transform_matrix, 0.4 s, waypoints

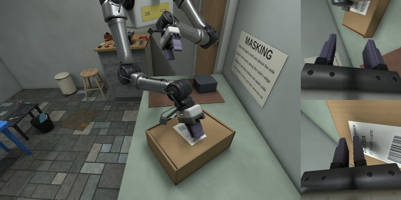R 630 -312 132, 61 -11 -79, -78 14 -61, 12. L 383 -168 340, 70 -41 -59, -65 -1 -76, 54. Base. Camera 814 -638 564, -65 47 -60, 64 76 -9
right matrix: -0.178 -0.776 0.605 0.630 -0.984 0.142 -0.106 -0.312 -0.004 -0.615 -0.789 0.132; gripper: 0.012
left matrix: -0.306 -0.648 0.697 0.383 -0.912 -0.009 -0.410 -0.168 0.272 -0.761 -0.588 0.340; gripper: 0.054
base: 0.000 0.000 0.000

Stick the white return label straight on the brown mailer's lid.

right matrix: -0.178 -0.775 0.607 0.594 -0.984 0.143 -0.107 -0.306 -0.004 -0.616 -0.788 0.202; gripper: 0.060
left matrix: -0.307 -0.648 0.697 0.383 -0.912 -0.010 -0.410 -0.168 0.272 -0.762 -0.588 0.341
